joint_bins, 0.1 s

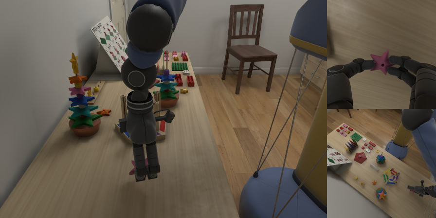R joints 92 -9 -118 61 -65 14 70, 852 223 794, 2 0 -100, -5 100 0, 31, tips 0 -28 158, 15 26 160, -15 26 160. Torso joints 701. Camera 915 714 1245, -21 -85 -49, -97 24 0

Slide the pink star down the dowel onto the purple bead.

133 135 131 142 126 126 127 27 128 129 128 128 127 128 128 128 128 128
